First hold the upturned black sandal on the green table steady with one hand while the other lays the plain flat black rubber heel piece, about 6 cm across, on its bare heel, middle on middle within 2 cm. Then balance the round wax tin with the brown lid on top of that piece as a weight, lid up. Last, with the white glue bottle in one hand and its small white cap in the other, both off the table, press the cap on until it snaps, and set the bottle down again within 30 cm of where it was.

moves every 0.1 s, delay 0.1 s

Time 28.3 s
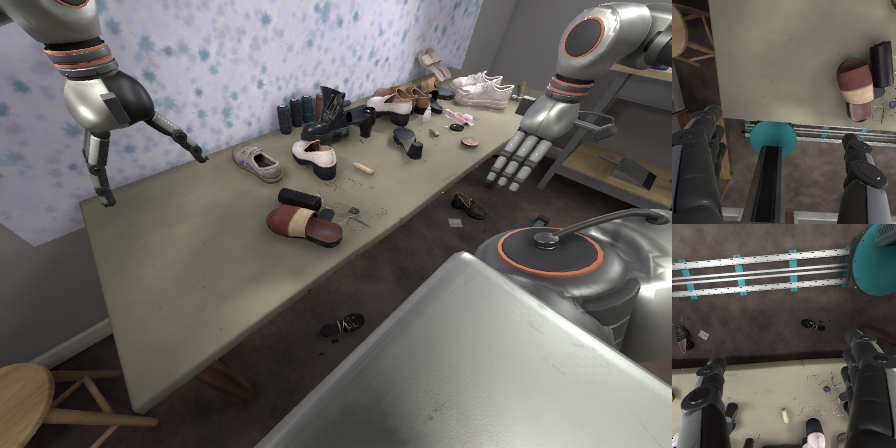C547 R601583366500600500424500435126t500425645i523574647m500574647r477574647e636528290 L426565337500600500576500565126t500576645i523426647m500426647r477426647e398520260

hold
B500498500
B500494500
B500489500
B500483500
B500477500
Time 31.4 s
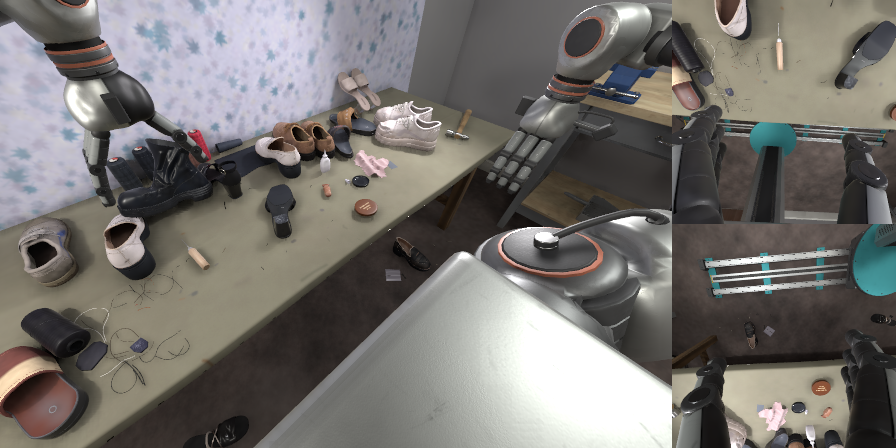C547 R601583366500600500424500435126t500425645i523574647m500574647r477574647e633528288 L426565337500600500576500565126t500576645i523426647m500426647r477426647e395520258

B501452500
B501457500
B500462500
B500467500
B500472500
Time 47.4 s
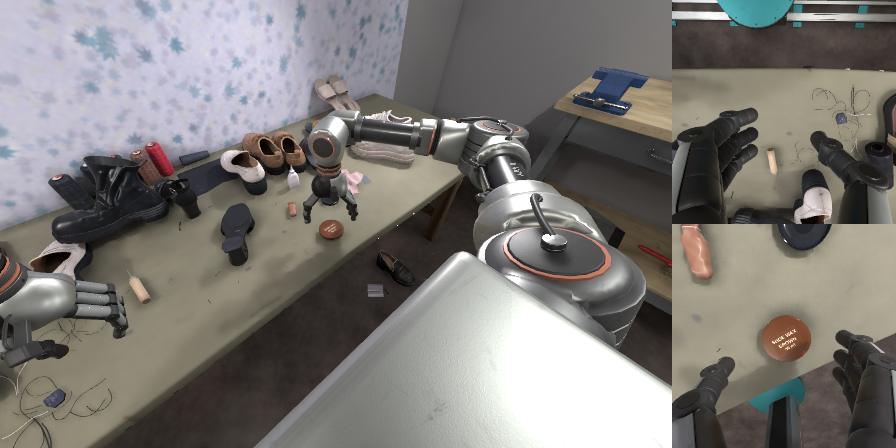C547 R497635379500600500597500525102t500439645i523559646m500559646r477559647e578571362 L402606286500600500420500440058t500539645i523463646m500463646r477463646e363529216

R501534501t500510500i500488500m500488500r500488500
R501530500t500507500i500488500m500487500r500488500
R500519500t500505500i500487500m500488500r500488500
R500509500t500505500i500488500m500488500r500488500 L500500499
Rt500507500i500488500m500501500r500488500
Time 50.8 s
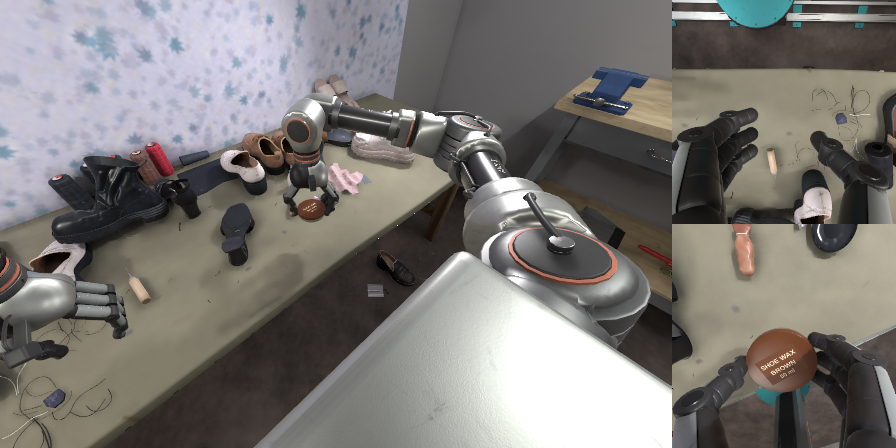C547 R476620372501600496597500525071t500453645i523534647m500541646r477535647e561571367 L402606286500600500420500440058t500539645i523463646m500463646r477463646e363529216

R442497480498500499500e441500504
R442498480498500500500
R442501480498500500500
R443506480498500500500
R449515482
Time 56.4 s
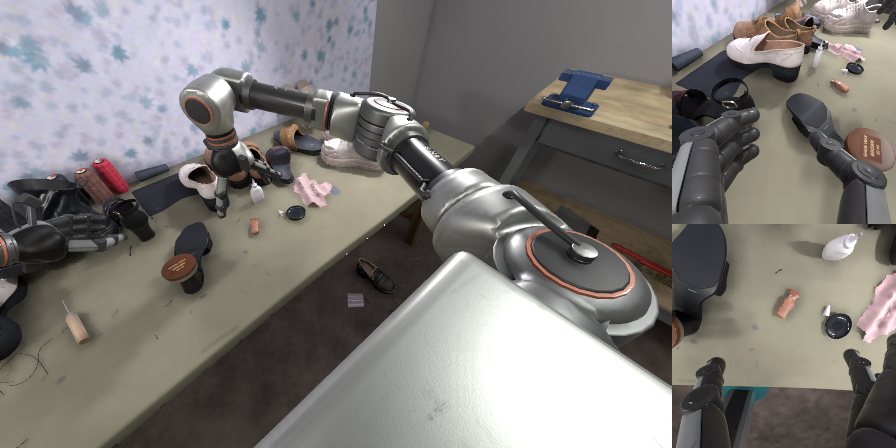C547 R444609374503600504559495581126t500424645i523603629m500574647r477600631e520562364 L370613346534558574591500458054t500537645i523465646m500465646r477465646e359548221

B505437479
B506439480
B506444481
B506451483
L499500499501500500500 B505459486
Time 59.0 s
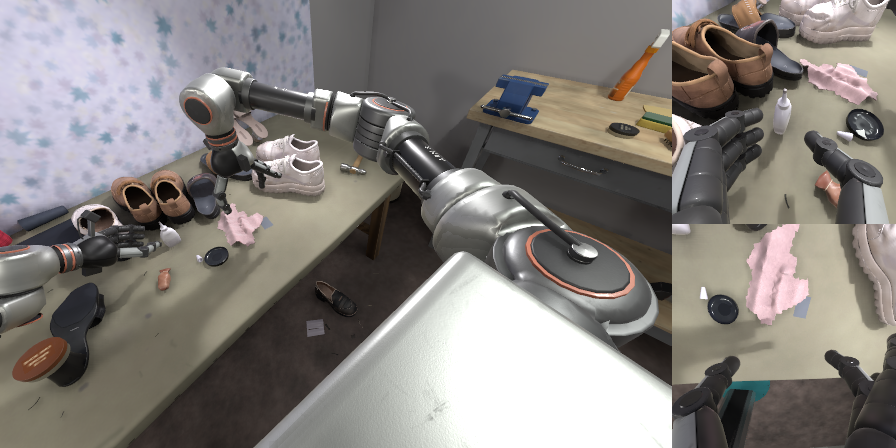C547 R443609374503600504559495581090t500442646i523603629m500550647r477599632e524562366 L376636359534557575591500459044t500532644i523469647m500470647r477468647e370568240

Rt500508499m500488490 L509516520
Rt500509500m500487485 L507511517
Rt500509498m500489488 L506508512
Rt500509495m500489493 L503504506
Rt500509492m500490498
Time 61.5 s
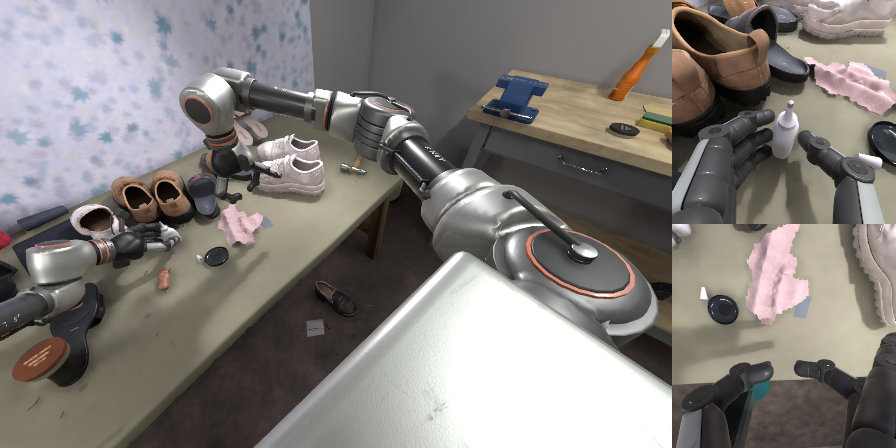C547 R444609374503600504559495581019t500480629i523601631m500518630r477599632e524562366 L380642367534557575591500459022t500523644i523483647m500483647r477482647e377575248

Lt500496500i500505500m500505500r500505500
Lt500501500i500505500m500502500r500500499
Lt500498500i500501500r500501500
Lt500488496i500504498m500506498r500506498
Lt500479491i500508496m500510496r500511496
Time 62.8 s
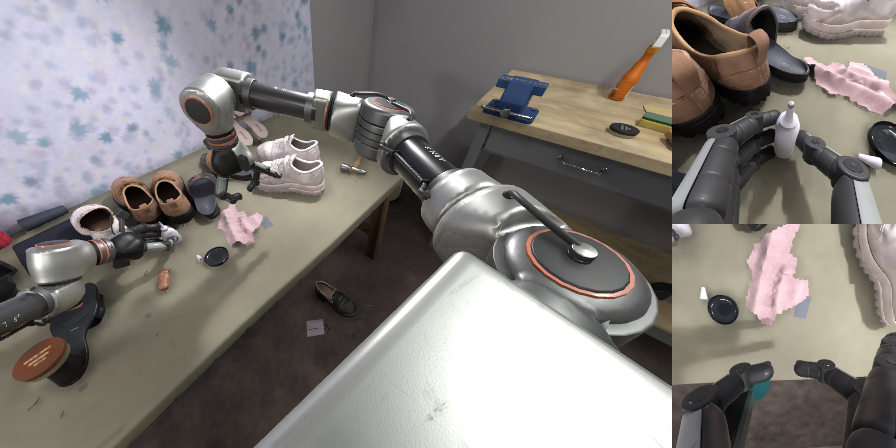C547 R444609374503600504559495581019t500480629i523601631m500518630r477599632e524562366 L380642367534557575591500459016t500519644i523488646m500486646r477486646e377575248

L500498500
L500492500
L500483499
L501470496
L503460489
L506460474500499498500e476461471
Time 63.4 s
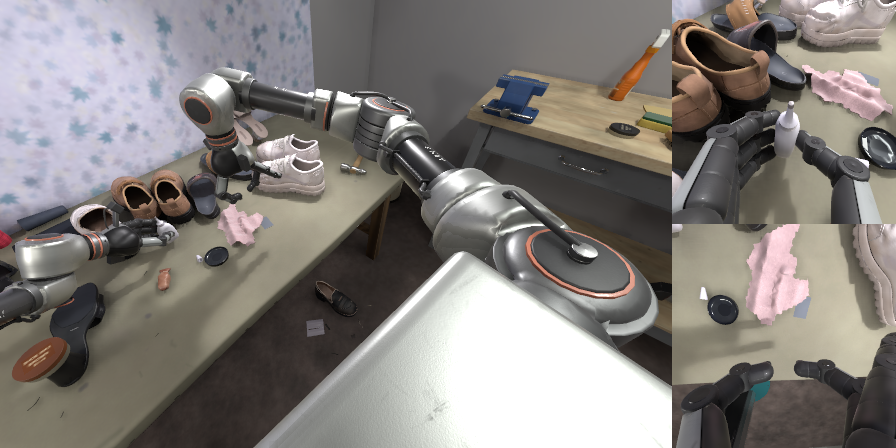C547 R444609374503600504559495581019t500480629i523601631m500518630r477599632e524562366 L381632366534557575591500459016t500519644i523488646m500486646r477486646e372564244

R499501499 L510467459501499496500e473461458
R494504497 L513478450501499496500e475470452
R486509493 L515487445500499496500e477483446
R475516488500499500500 L515490444501500495500e481494445
R466523484 L515492444501500495500
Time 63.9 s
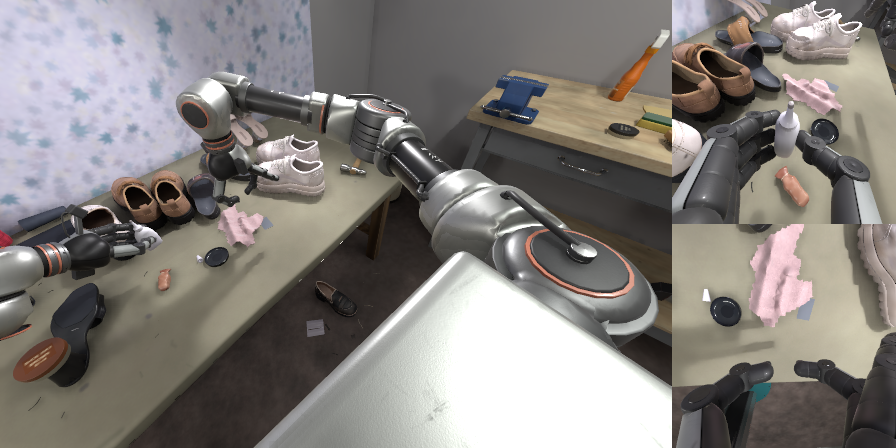C547 R439612372503600504559495581019t500480629i523601631m500518630r477599632e518564364 L387618341535554577592495462016t500519644i523488646m500486646r477486646e358551216

R459527482500499500500 L514490445501500495500
R456530480501498500500 L514490446501499496500
R456531478 L514491449501499496500
R457530479501499501500 L512493457501500496500
R460529481500499501500 L508495471
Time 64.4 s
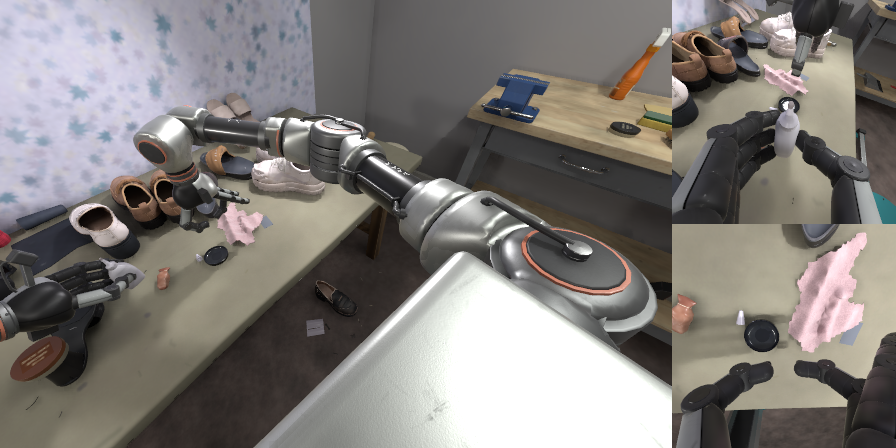C547 R416627361504600504557495582019t500480629i523601631m500518630r477599632e495569352 L395612312537549579593489464016t500519644i523488646m500486646r477486646e355553186

R467525485 L504498484
R477517490 L502500494500501499500
R487510494
R495504498 L500500500
R498501500
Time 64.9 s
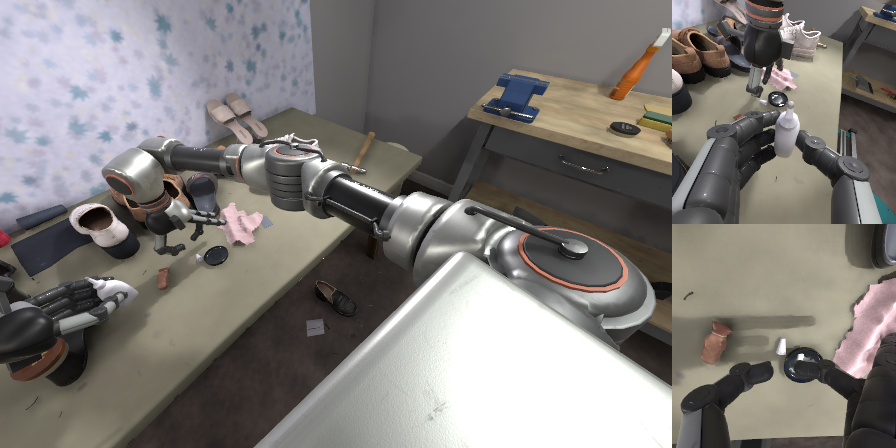C547 R403636355503600504556495583019t500480629i523601631m500518630r477599632e483572342 L397611305538548579592487463016t500519644i523488646m500486646r477486646e355552182

hold
R500500500
R501502500
R501508500
R501514500500501500500
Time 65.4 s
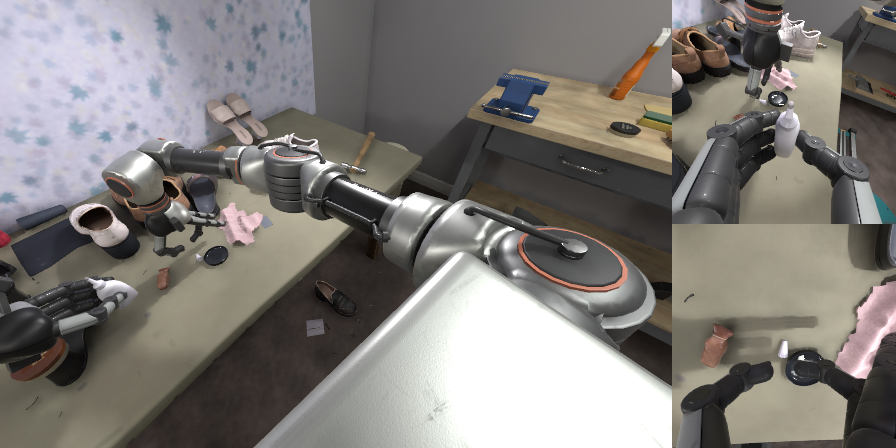C547 R403638355503600504556495583019t500480629i523601631m500518630r477599632e483572342 L396611305538549579592487463016t500519644i523488646m500486646r477486646e355552182

R501521500
R501524500500501500500
R501523499
R501518499
R502512497
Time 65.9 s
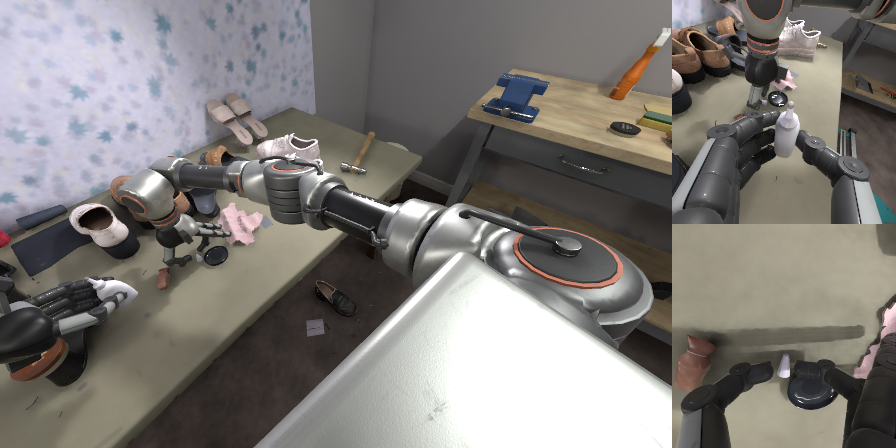C547 R403649355503600504558495582019t500480629i523601631m500518630r477599632e483578339 L396611305538549579592487463016t500519644i523488646m500486646r477486646e355552182

R503505497
R502502498
hold
Rt500499501
hold
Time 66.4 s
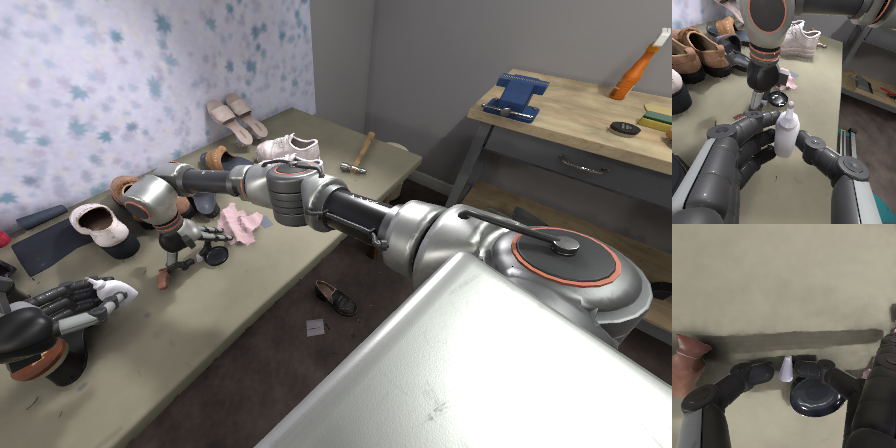C547 R404651354503600504557495582019t500481628i523601631m500518630r477599632e483579340 L396611305538548579592487463016t500519644i523488646m500486646r477486646e355552182

hold
hold
hold
Rt500498502
hold
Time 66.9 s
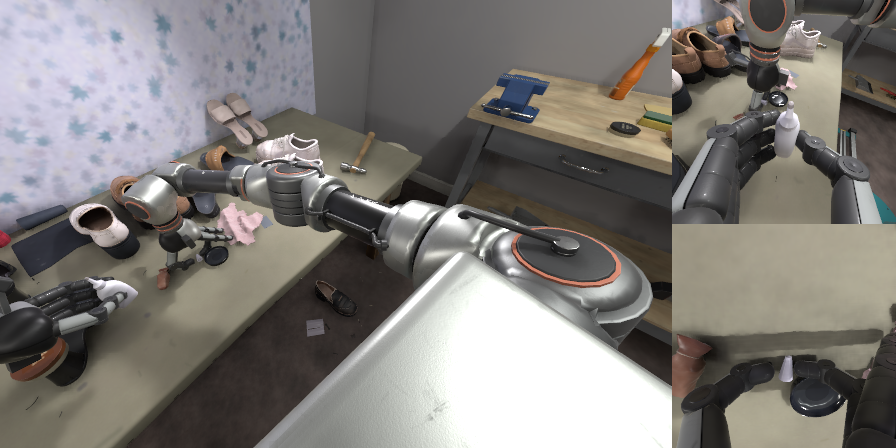C547 R404651354503600504557495582018t500481628i523601631m500518630r477599632e483579340 L396611305538548579592487463016t500519644i523488646m500486646r477486646e355552182

Rt500501501m500497500 Li500511496r500514494
Rt500504501m500496501
Rm500495501
Rm500495500
Rt500503501m500495500
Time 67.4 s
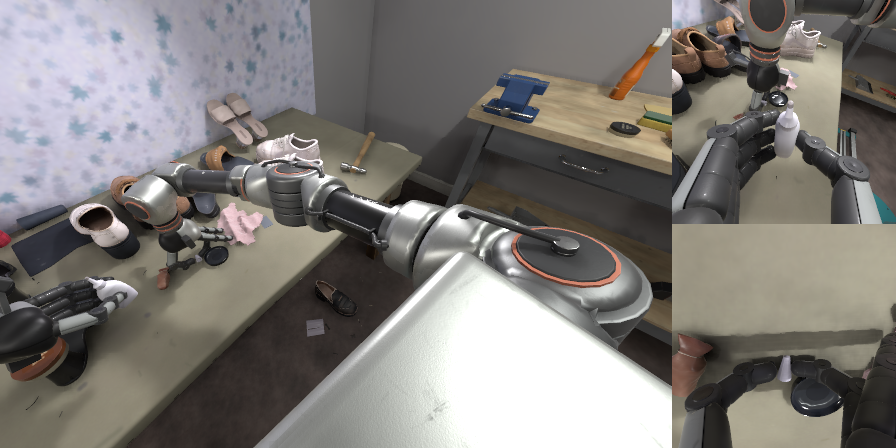C547 R404651354503600504557495582011t500485628i523601631m500513631r477599632e483579340 L396611305538548579592487463016t500519644i523488646m500486646r477486646e355552182

Rt500503500m500494499
Rt500503500m500499499
Rt500501499i500501499m500496498r500503497
Rt500502499i500498501m500494497r500500499
Ri500496504r500498502
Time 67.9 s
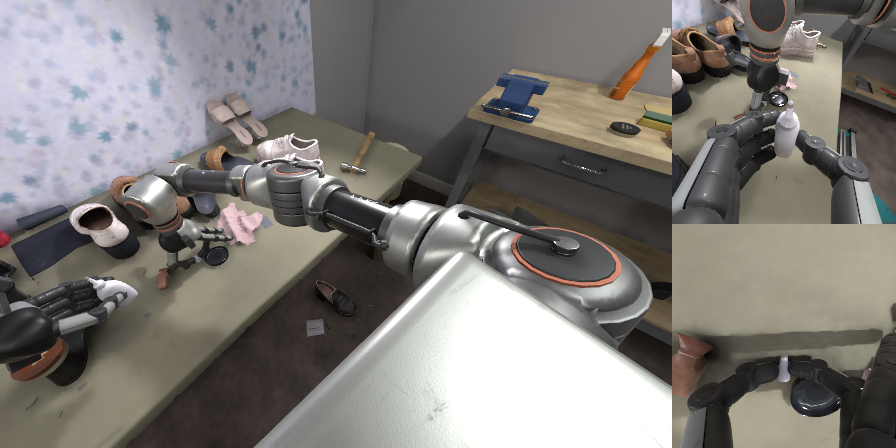C547 R404651354503600504557495582007t500486628i523600632m500511631r477598633e483579340 L396611305538548579592487463016t500519644i523488646m500486646r477486646e355552182

Rt500502499i500495504r500497502
Ri500497503r500497502
Ri500497502r500496503
Ri500497502r500494505
hold
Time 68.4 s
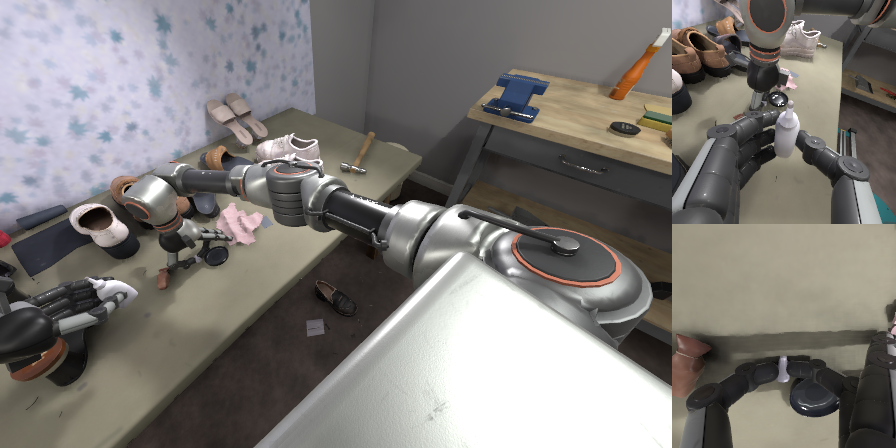C547 R404651354503600504557495582006t500486628i523593637m500510630r477596634e483579340 L396611305538548579592487463016t500519644i523488646m500486646r477486646e355552182

R500501500
R500500500t500503499m500495497r500497502
R500497500
R500491500
R500483500t500503499m500495498r500497502
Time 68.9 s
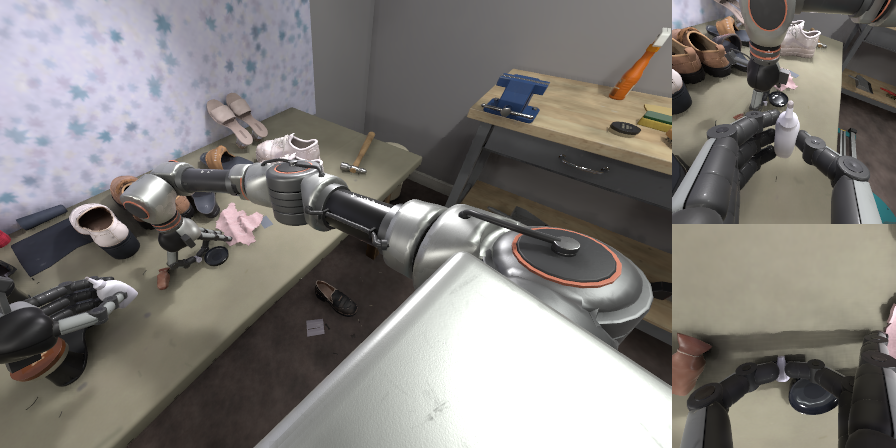C547 R404649354503600504557495582004t500486628i523590640m500508630r477593637e484578341 L396611305538549579592487463016t500519644i523488646m500486646r477486646e355552182

R500475499501500501500i500502499r500495503 L500500500
R500467493504496506500i500501499r500494504
R501461486507492512500t500504498i500501499m500494497r500493504
R503461478509487519500r500494504
R503464472511484525500i500496502
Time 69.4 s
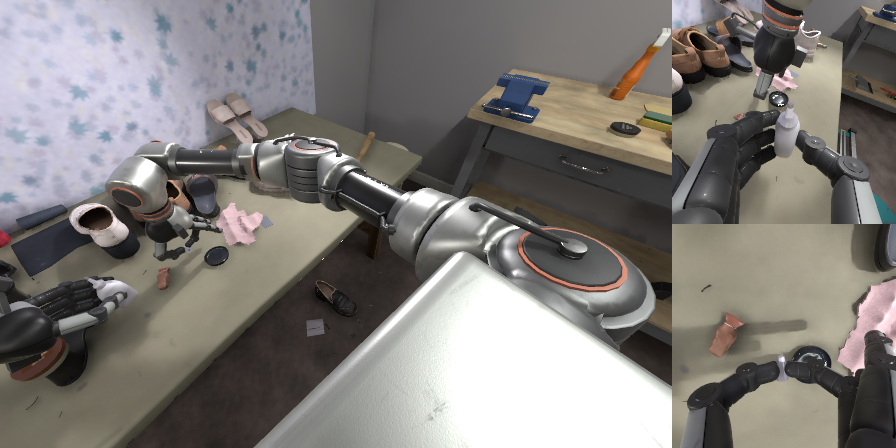C547 R404630348484598514548495587004t500487628i523590639m500508630r477585642e496571352 L396611305538548579592487463016t500519644i523488646m500486646r477486646e355552182

R504466469511482528500i500495503r500496502
R504466469510481529500i500494503r500499500e542502520
R503467470507482529500i500495503
R503468471505482530500i500496502r500499500
R503468471503481531500i500496502r500497501
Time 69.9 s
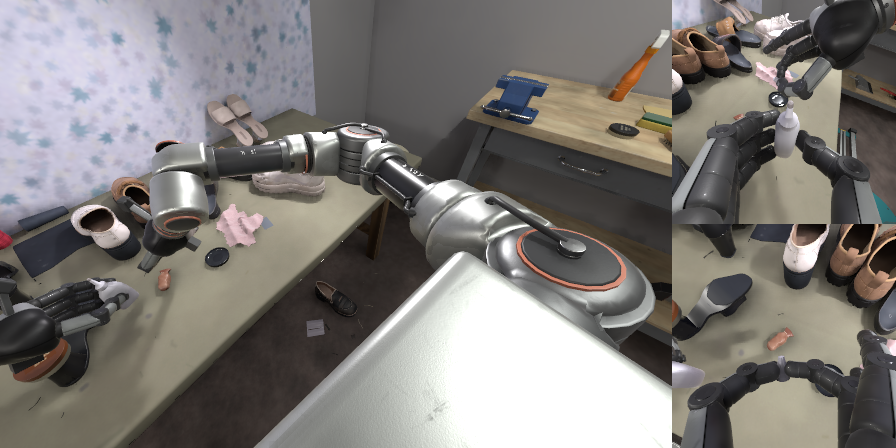C547 R405612331431570515518497598003t500487628i523583643m500508630r477583643e518573363 L396612305538548579592487463016t500519644i523488646m500486646r477486646e355554182

R502467471501481531500
R502468472499482531500r500496501
R501469473497482532500
R498471473495481532500i500498501
R493476474494482529500
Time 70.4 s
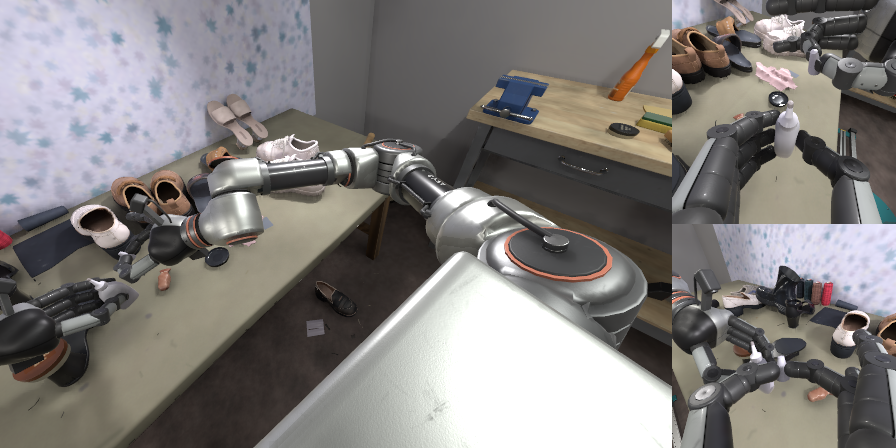C547 R405594315403520484484500599003t500487628i523580645m500508630r477577645e534584364 L396612305538548579592487463016t500519644i523488646m500486646r477486646e355554182

R481487479496489520500e488525489
R472498483498495510500e474522487
R474504489498498504500e476515489
R483505495e485511491
R493503498500500501500t500503499r500501500e493507495
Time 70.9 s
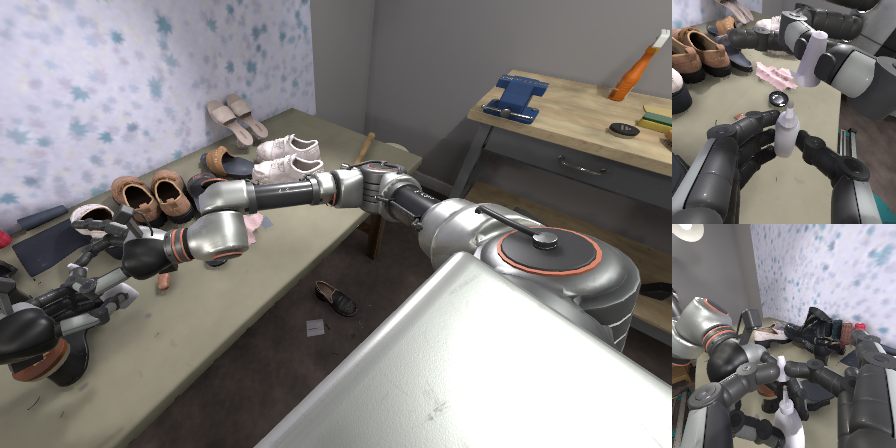C547 R394591307404500473473500596003t500487628i523578645m500508630r477577645e526593359 L397612305538548579592487463016t500519644i523488646m500486646r477486646e356553182

Rt500502499i500504498m500497498r500505498e498503498
Ri500507496r500508497
Ri500509495r500509496
Ri500508495m500495498r500508496
R499504501500500499500t500504498i500503498m500492496r500502499
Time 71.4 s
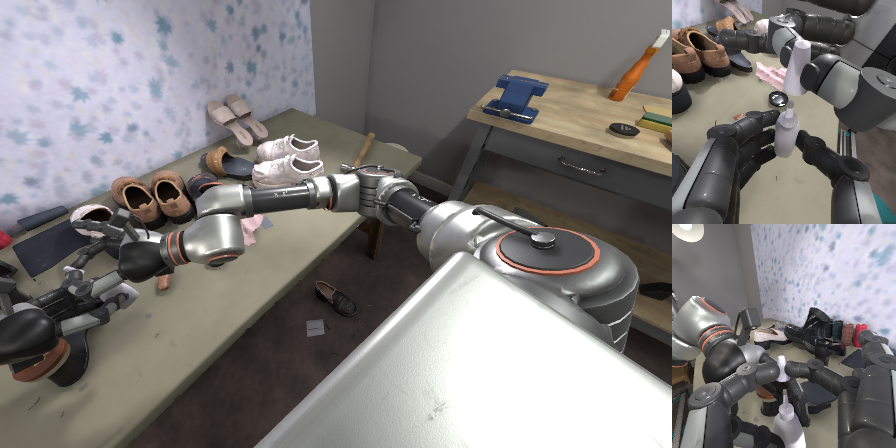C547 R393591306404500473473500596003t500487629i523586641m500508630r477587641e525594358 L396612305538548579592487463016t500519644i523488646m500486646r477486646e355553182

R499509501501500498500t500505497i500497502m500491495r500497501
R500510501t500506497i500493504r500495503
R501509501i500493504m500490494r500494503
R502509501r500494503
R502509500i500496502r500496502
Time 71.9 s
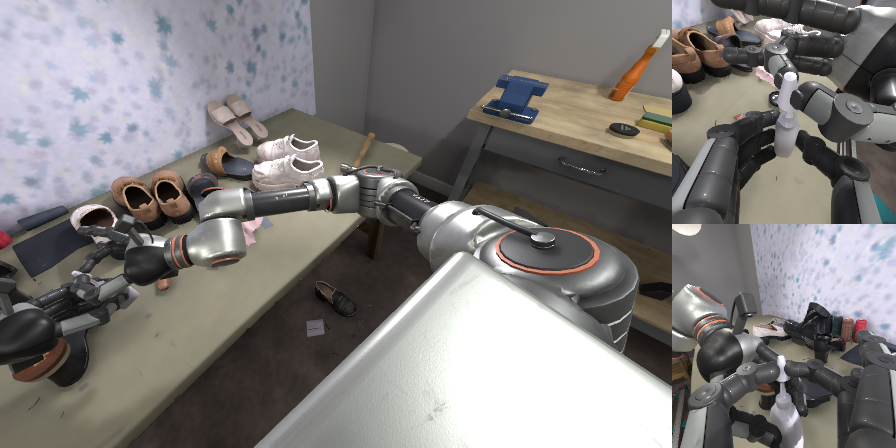C547 R394596307404502473473499596003t500487629i523581644m500508631r477581644e525594358 L396612305538549579592487463016t500519644i523488646m500486646r477486646e355553182

R501508500r500497501
R501506500t500507496m500489493r500498501
R501505500
R501505501i500499500m500488493
R501506501
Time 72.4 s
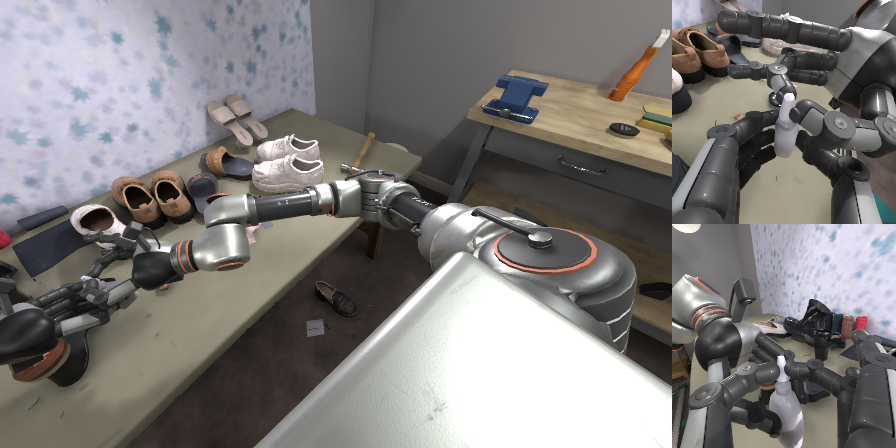C547 R394599307404502473473499596003t500487629i523578645m500508631r477578645e526596357 L396612305538549579592487463016t500519644i523488646m500486646r477486646e355553182

R501507500t500508496m500487492
R501507500t500509495m500485490
R501507500t500511494m500483488
R501507501t500512493m500482487
Rm500481485
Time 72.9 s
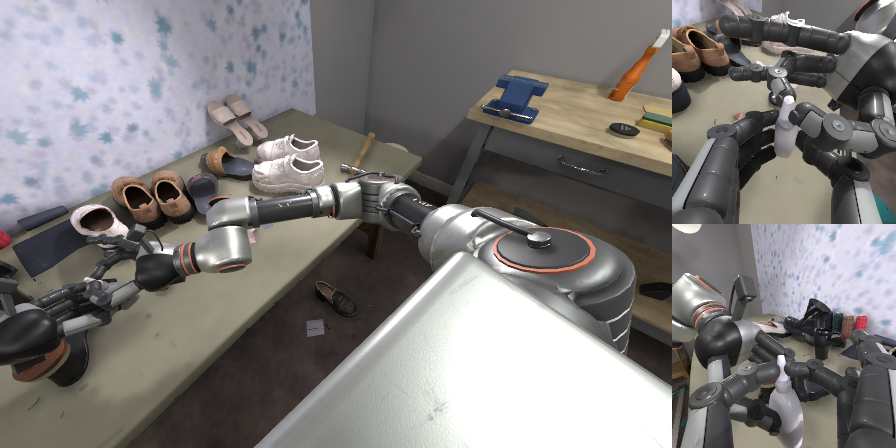C547 R394600307404501473473499596003t500487629i523578645m500508631r477578645e527597357 L397613306538549578592487463016t500519644i523487646m500486646r477486646e355554183

Rt500512492 Lm500515494r500513495
Rm500480485
Rt500509495m500485490
Rt500503499m500495498
Rt500499500m500501500
